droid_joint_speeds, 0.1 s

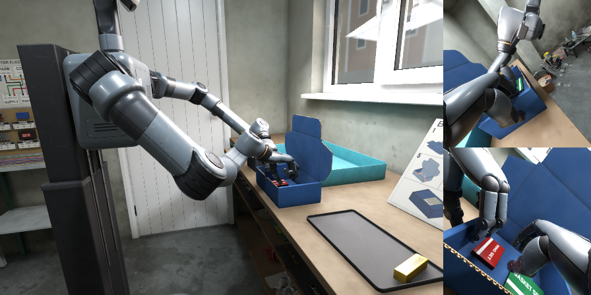R joints 39 24 -68 91 -6 -65 77, 597 44 849, 26 3 -96, 96 13 26, 31, tips 17 23 124, 26 71 125, 6 70 125, -13 40 67. L joints 64 61 -100 74 -10 49 65, 557 145 858, 0 -31 -95, -4 95 -31, 21, tips 17 -28 124, 25 -65 124, 6 -65 124, -13 -40 66. Torso joints 678. Base. Camera 274 -785 1192, 10 97 -23, 99 -12 -6

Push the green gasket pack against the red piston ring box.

[0.00, 0.00, 0.00, 0.00, 0.00, 0.00, 0.00, 0.67, 0.000, 0.000, 0.000, 0.000, 0.000, 0.000, 0.000, 0.000, 0.000, 0.000, 0.000, 0.000, 0.00, 0.00, 0.00, 0.00, 0.00, 0.00, 0.00, 0.87, 0.000, -0.020, 0.000, 0.000, 0.015, 0.000, 0.000, 0.020, 0.000, 0.000, 0.000, 0.000, 0.000, 0.000, 0.000, 0.00]
